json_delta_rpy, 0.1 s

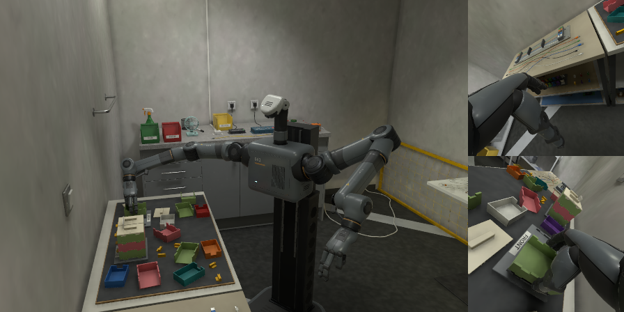R 466 -607 887, 1 1 -100, 61 79 1, 72, tips 17 4 124, 28 93 125, 6 93 124, -14 43 57. L 421 467 975, 0 0 -100, -100 9 0, 96, tips 17 13 122, 29 -106 123, 6 -107 125, -13 -40 67. Base. Camera 1412 898 1681, -72 -63 -29, -65 76 -1

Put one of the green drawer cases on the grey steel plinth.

{"right": {"position": {"x": -0.4, "y": 0.1, "z": -1.9}, "grip": 0.59}}
